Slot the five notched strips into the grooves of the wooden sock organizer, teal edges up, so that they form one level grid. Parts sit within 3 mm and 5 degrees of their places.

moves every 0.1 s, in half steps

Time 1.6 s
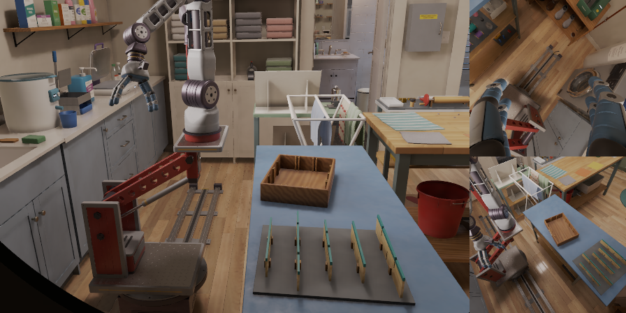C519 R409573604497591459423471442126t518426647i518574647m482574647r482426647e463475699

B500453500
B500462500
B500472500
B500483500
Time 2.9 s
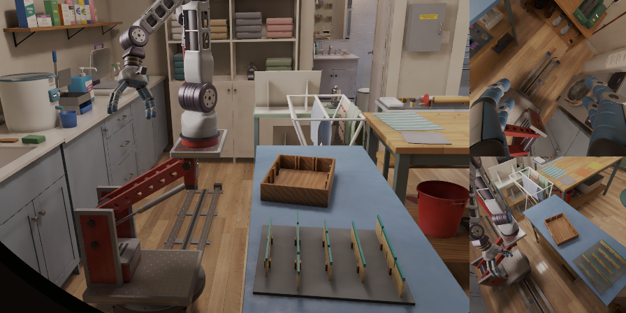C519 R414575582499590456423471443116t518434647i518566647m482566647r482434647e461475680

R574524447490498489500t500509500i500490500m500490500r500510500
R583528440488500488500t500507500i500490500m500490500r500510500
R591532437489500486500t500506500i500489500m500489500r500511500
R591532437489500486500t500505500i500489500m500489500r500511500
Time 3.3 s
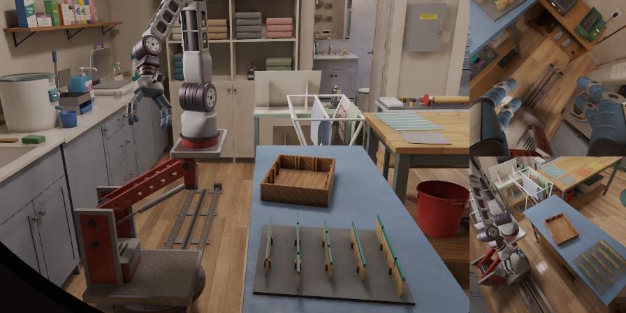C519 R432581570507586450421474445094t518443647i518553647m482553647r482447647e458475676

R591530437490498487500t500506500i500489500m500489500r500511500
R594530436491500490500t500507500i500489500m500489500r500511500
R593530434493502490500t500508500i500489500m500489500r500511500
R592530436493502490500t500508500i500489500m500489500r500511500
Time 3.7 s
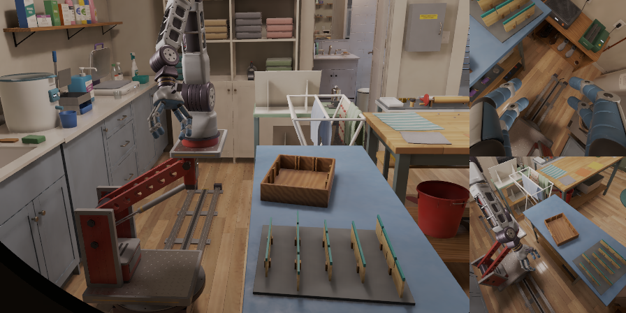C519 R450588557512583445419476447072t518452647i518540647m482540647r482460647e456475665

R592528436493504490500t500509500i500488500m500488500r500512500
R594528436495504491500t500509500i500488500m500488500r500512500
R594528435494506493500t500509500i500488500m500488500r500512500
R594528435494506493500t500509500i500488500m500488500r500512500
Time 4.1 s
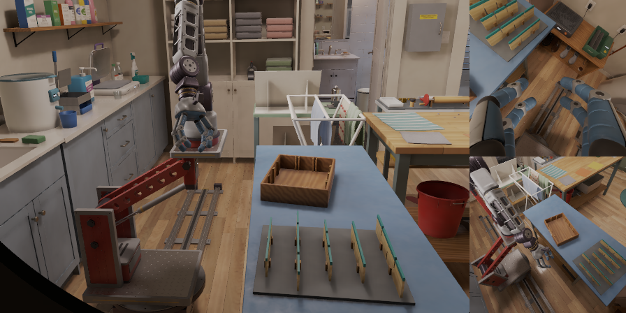C519 R469594544513580442416479451048t518463647i518527647m482527647r482474647e459478651

R594528434493508495500t500510500i500494500m500494500r500506500
R593528434495510496500t500511500i500494500m500494500r500506500
R594526434495510496500t500511499i500496499m500496499r500504499
R594526435493512495500
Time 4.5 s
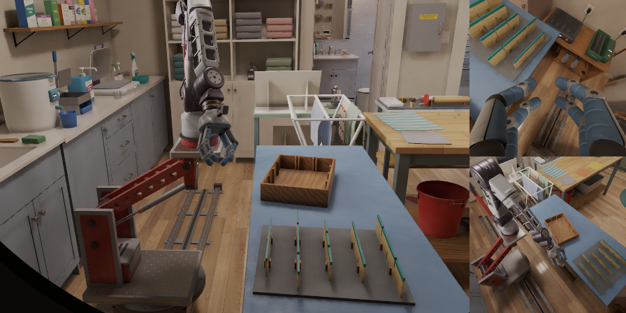C519 R488601531512578439412479457027t518476647i518519647m482519647r482481647e466483636

R594526434493514497500t500508497i500486495m500486495r500514495
R594526434493514497500t500501500i500499500m500499500r500501500
R594524435493516497500t500502501
R594526435493518495500t500506499i500493498m500493498r500507498
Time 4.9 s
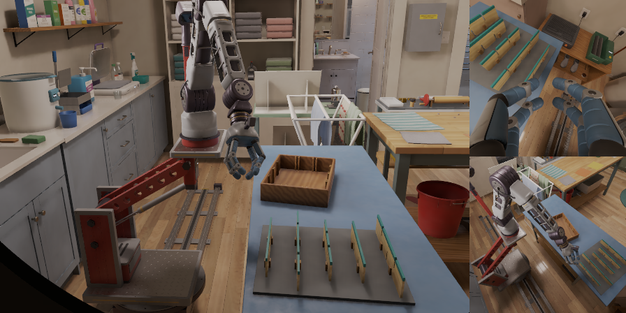C519 R507607517506575434407480469020t518480646i518516646m482516646r482484646e478491623

R594528435492518494500t500517493i500477489m500477489r500523489
R594528435492518494500t500500501i500503501m500503501r500497501
R594528434492520494500t500495503
R594528436491522492500
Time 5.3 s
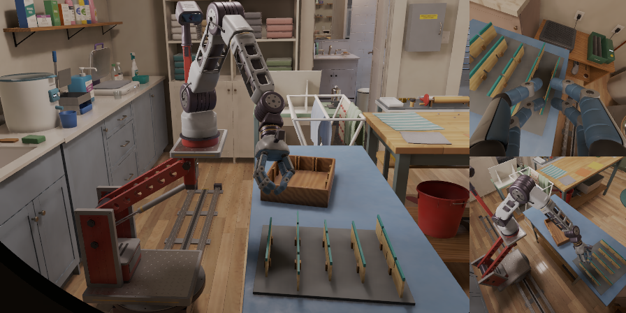C519 R524612505500572431404482481011t518485646i518511645m482512645r482488645e492503612

R594530436491522492500
R594530436490522489500
R592530436490524487500
R589528437489524484500
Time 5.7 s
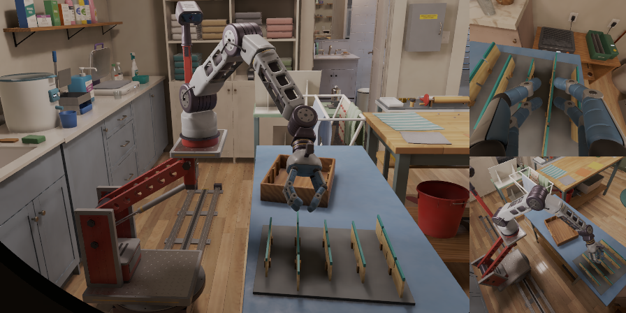C519 R542618492493568427401488498019t518482647i518518647m482518647r482482647e505520603

R584526443491522485500
R570522450491518485500
R548516465492512488500
R527510479494508493500
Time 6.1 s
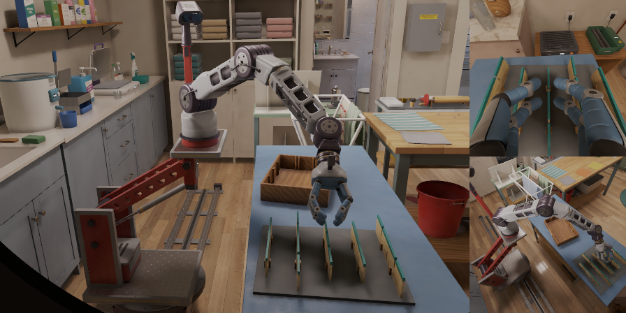C519 R557623482489565425401499513020t518482647i518518647m482518647r482482647e515537598

R515502491497504497500
R509500495
hold
hold
hold
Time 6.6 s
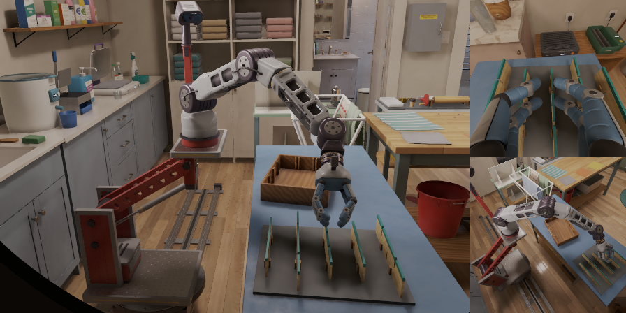C519 R559623481489564424401500514020t518482647i518518647m482518647r482482647e516540597

R497502501
R495506502
R492510508
R491516511
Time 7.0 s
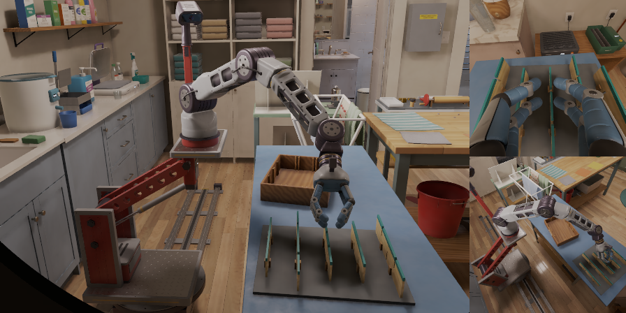C519 R557625482489564424401500514020t518482647i518518647m482518647r482482647e516539597

R492528509
R493540506
R497554503
R499560502
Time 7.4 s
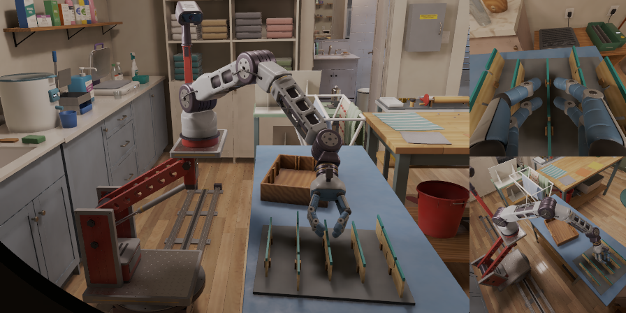C519 R556634483489564424401500514020t518482647i518518647m482518647r482482647e516542596

R500560500
R500548500t500502500i500498500m500498500r500502500
R500532500t500506500i500495500m500495500r500505500
R500518500
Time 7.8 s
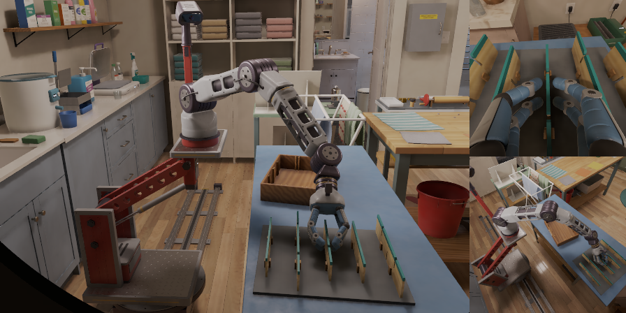C519 R556642483489564424401500514016t518484647i518516647m482516647r482484647e518548594

Rt500506500i500495500m500495500r500505500
R500502500t500506500i500495500m500495500r500505500
Rt500506500i500495500m500495500r500505500
Rt500506500i500495500m500495500r500505500
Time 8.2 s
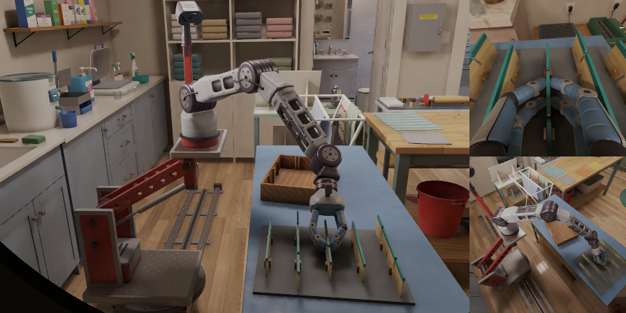C519 R556643483489564424401500514003t518492647i518511647m482510647r482491647e518549594

Rt500501500i500499500m500499500r500505500
Rt500503499i500497499m500497499r500502499
Rt500508496i500489495m500490495r500508496
R500494500t500513493i500482491m500482491r500515492
R500482500t500515492i500478489m500479489r500519490
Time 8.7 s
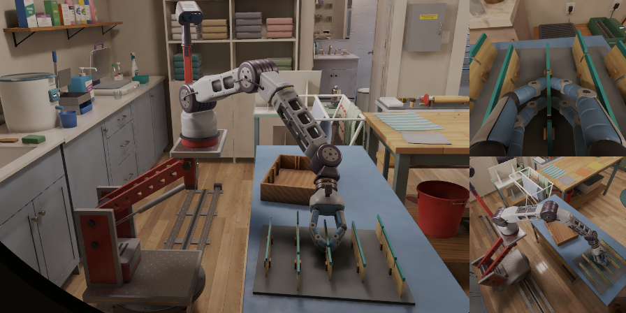C519 R556643483489564424401500514000t518494647i518510647m482509646r482493646e518549594

R500464500m500480490
R500448500
R500436500
R500428504501498498500
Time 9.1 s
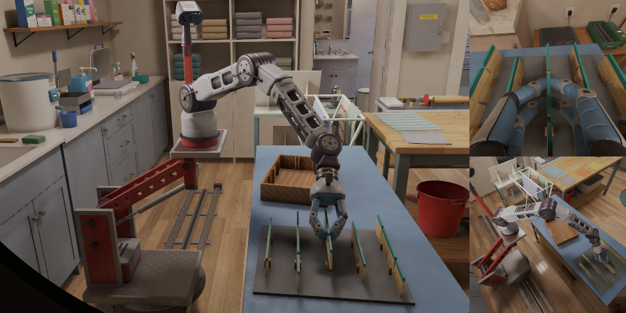C519 R556635483489564424401500514000t518494646i518509647m482509646r482493646e516542596

R499436522500494500500
R497450540500488500500
R500470565500478500500
R497484586500472500500
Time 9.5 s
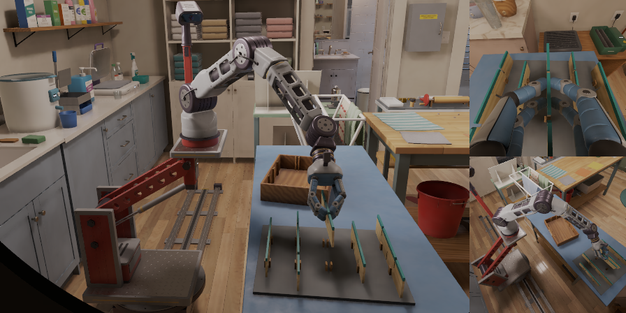C519 R556623489494564424400500508000t518494646i518509647m482509646r482493646e513528602

R497496601500466500500
R497502606500464500500
R496502608500464500500
R497502606500464500500
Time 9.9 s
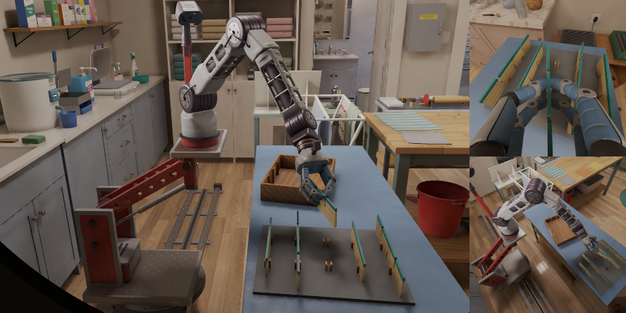C519 R556622509513563424401500484000t518494646i518509647m482509646r482493646e508513611

R497502606500464500500
R498502608500464500500
R500502609501464498500
R499502607499462497500
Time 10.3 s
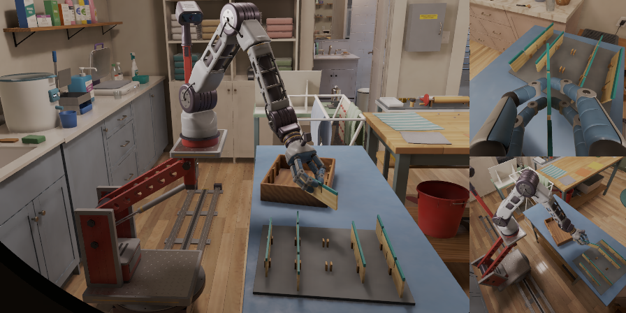C519 R557622532532563429409500459000t518494646i518509647m482508646r482493646e503503619

R498502604498462499500
R500502605498462499500
R500500605500462500500
R500500605500462500500
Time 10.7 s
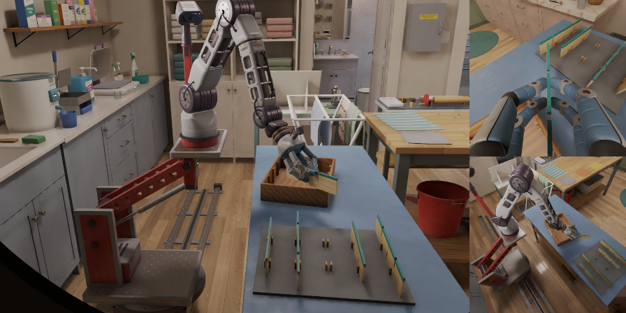C519 R557622554550562440422501437000t518494646i518509647m482508646r482493646e499497625

R500500605498462499500
R502500606499462497500
R500500605499462497500
R501500603498462499500
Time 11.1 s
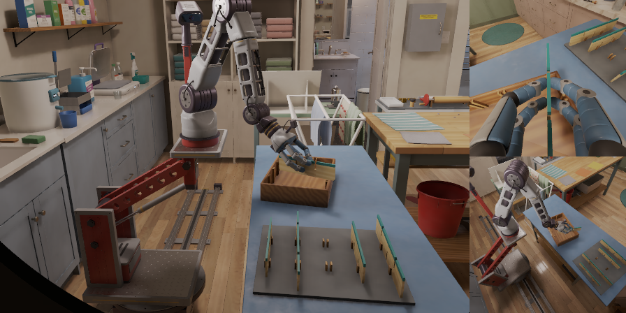C519 R557622580566562456444501417000t518494646i518509647m482508646r482493646e497493630

R502504599498464499500
R502504595498466499500
R502508575498472499500
R503512554498478499500
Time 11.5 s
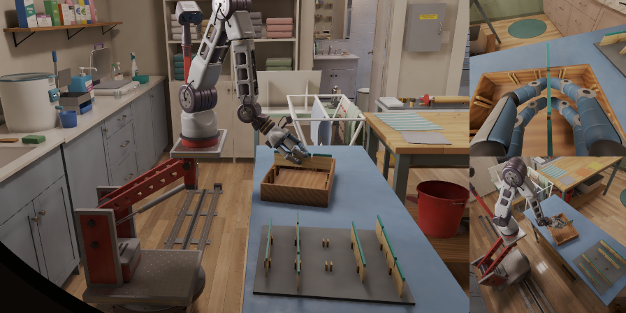C519 R557623598573561471463500407000t518494646i518509647m482508646r482493646e497492633

R502514529
R501510513501494498500
R502506501
hold
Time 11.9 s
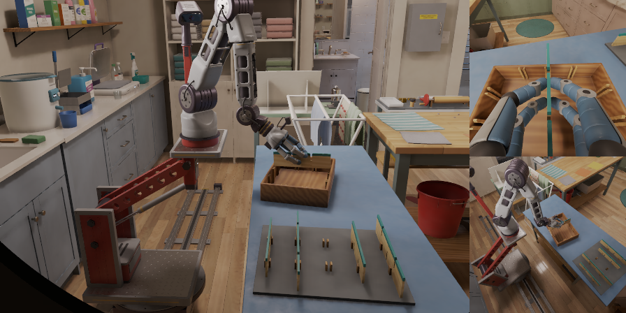C519 R557625604576561476470500405000t518494646i518509647m482508646r482493646e499494631

hold
hold
R500500500
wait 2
R499500497 B500501500
R499500493 B500504500
R499500487 B500507500
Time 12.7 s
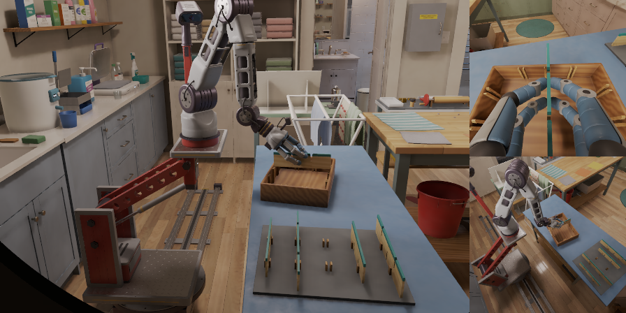C519 R557625604576561476470500405000t518494646i518509647m482508646r482493646e499494631

R499500482 B500510500
R497500477 B500512500
R497500472 B500514500
R499500473 B500514500
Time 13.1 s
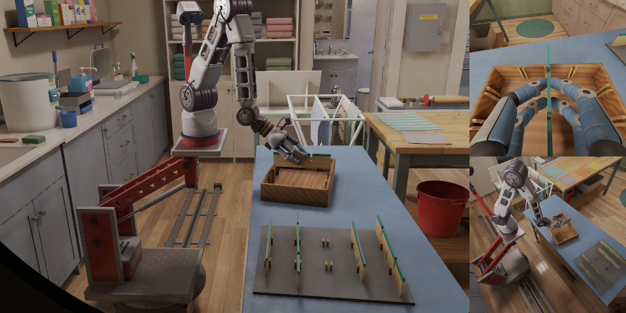C519 R557626604576561476470500405000t518494646i518509647m482508646r482493646e498494633

R498498475 B500513500
R499498478 B500511500
R498500484 B500508500
R500500491 B500505500
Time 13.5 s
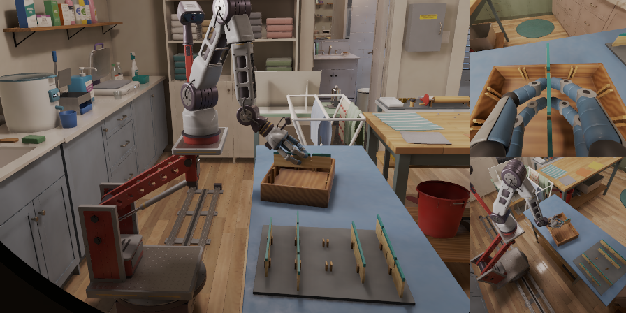C519 R557626604576561476470500405000t518494646i518509647m482508646r482493646e497495636

hold
hold
hold
R500504500497500501500
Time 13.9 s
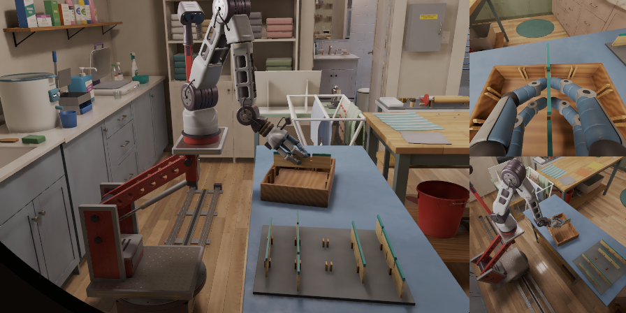C519 R557625604576561476470500405000t518494646i518509647m482508646r482493646e497495637

R497508501495498502500
R497510501
R498512499i500478488m500481491
R498512499
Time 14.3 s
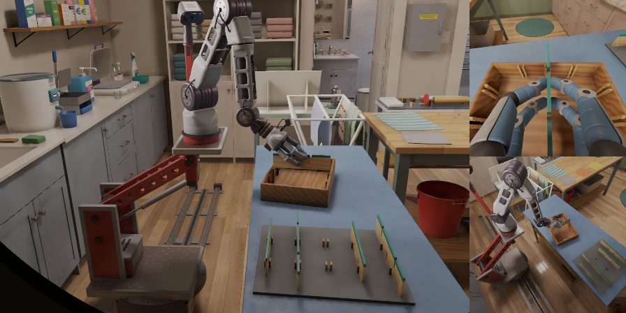C519 R557627604576561476471498404000t518494646i518509646m482508646r482493646e498496635

R497510501
R497508503
R497508503
R497508501501500503500
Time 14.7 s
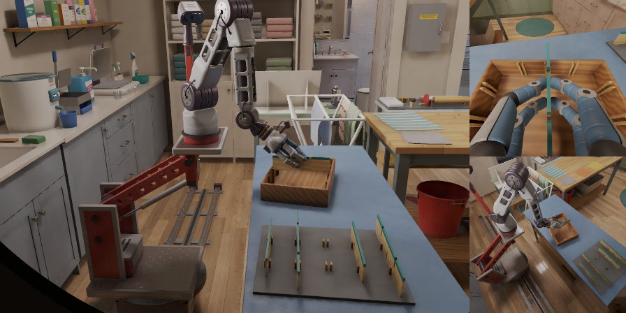C519 R556629604576561476471498404000t518494647i518509646m482508646r482493646e499498634

R500508500502500505500
R503512499
R503514499501500503500
R503522499501500503500
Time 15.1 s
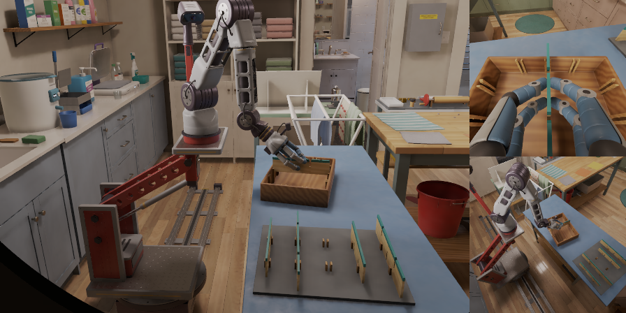C519 R556631604574563476471498404000t518494647i518509646m482508646r482493646e500499633

R503528499
R501536498
R500538500
R500536500
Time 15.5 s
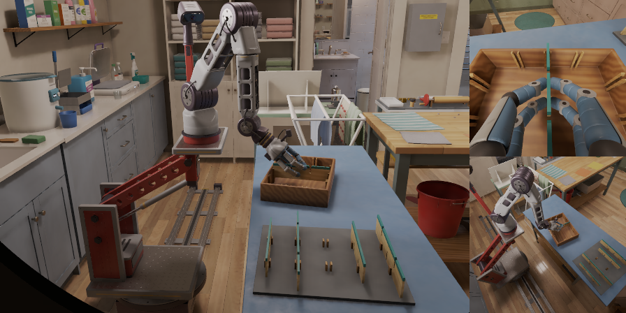C519 R557638604573564477471498404000t518494647i518509646m482508646r482493646e504504628

R500530500
R500520500
R500512500
R500504500
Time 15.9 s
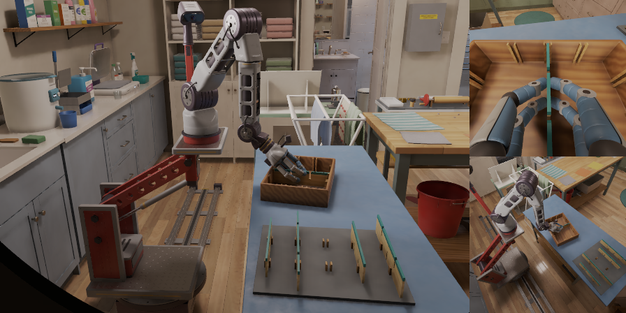C519 R557643604574564477471498404000t518494647i518509646m482508646r482493646e506508625

R500502500
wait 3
Rt500507497i500489495m500490496r500509496
R500500500t499500500i500499500m500499500r500501500
Rt500499500i500501500m500501500r500499500
R500498500
R500492500t500500499i500500499m500501499r500499499
R500480500t500499500i500501500
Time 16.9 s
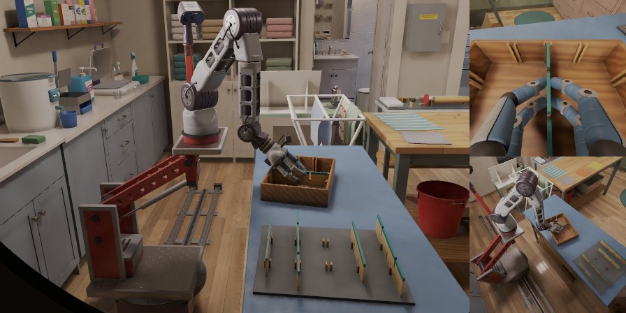C519 R557642604573564477471498404004t518492647i518511647m482511646r482491646e506508625

R500460500t500495500i500505500m500505500r500495500
R501442498t500489499i500509499m500508500r500492500
R499432488500504500500t500491500i500507500r500492501
R494436473500510500500t500495500i500504500m500504500
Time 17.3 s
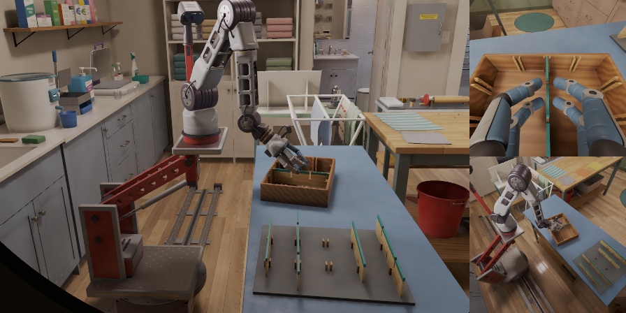C519 R557632603573563476470498405019t518483646i518518646m482517646r482484646e500499633

R489452449500520500500i500500501
R488472427502528501500i500499500
R488490409502534501500
R485498400500538500500
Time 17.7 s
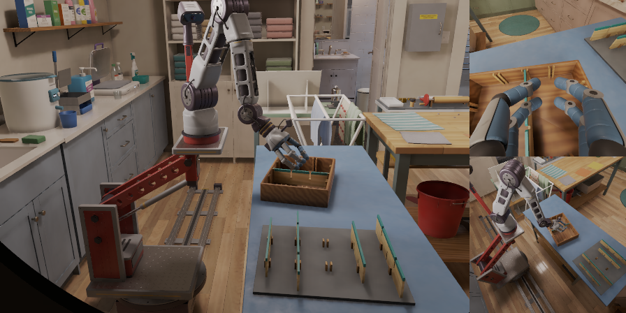C519 R554625589568564464454499411021t518482647i518518647m482518646r482482647e495495636

R485502395500540500500
R485502395500540500500
R485504395500540500500
R485504395500540500500
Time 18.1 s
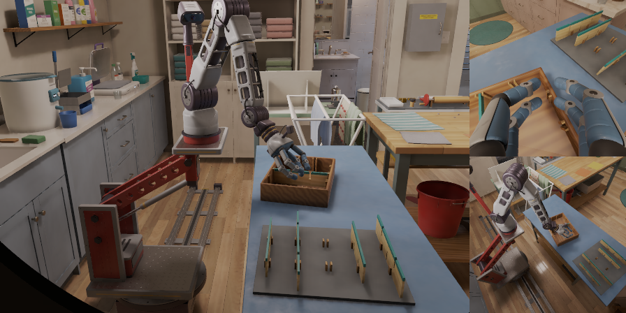C519 R551626567555564447431499427020t518482647i518518646m482518646r482482647e496498631

R483504394500540500500
R483502394500540500500
R485502395500542500500
R488504394500542500500
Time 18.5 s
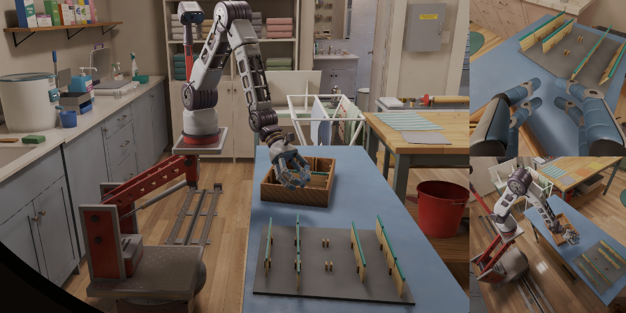C519 R547626548541564436416500446020t518482647i518518646m482518646r482482647e498503626

R488504394500540500500
R486504393500540500500
R485502395499540502500
R486504398499538502500
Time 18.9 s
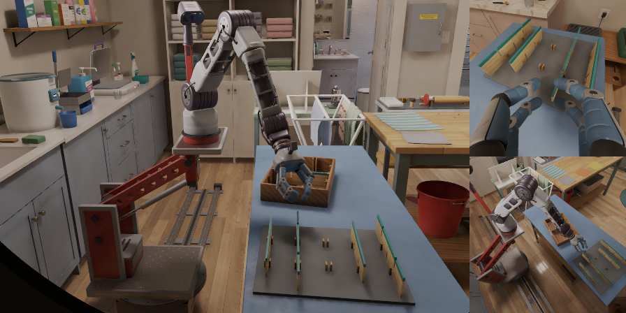C519 R544627526522565427404500472020t518482647i518518646m482518646r482482647e501511619

R486504398500538500500
R486504398500538500500
R487504405500536500500
R490502415500532500500
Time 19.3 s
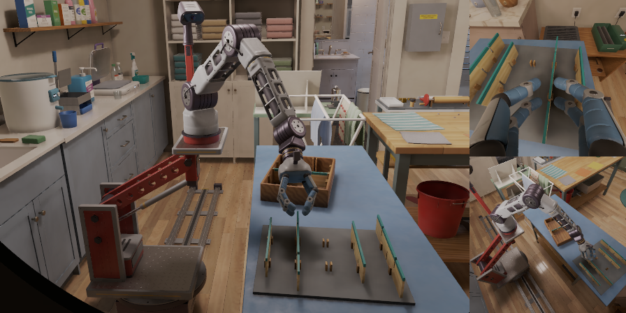C519 R540627502499565424400500501020t518482647i518518646m482518646r482482647e505523610

R492502438500524500500
R495502461500514500500
R497500481500508500500
R500500491
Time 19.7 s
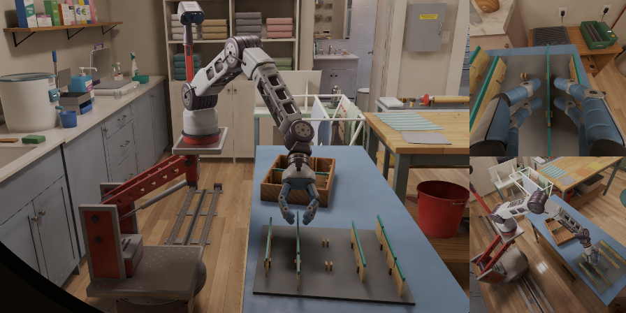C519 R538628493490565425401500514020t518482647i518518646m482518646r482482647e506530606

hold
hold
hold
R500506500499500502500
R500512500
